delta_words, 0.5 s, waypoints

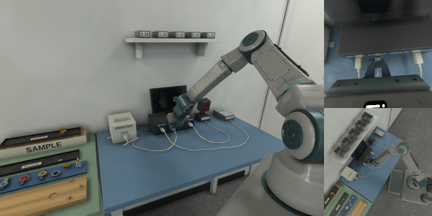R 63 451 871, -21 83 52, 93 0 37, 17. Camera 503, 0 36 93, 100 0 0

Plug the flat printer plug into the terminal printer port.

R left 4 down 4 away 14 tipaway 1 close 17
